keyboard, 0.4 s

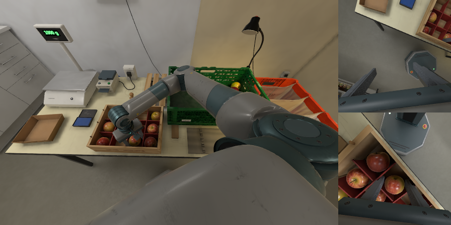R -192 631 243, 0 100 0, -78 0 -63, 72. L -539 334 -27, 0 100 0, 88 0 48, 128. Base. Head -29 55. Camera 682, 0 82 58, 100 0 0

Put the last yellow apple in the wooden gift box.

R> r50 x1
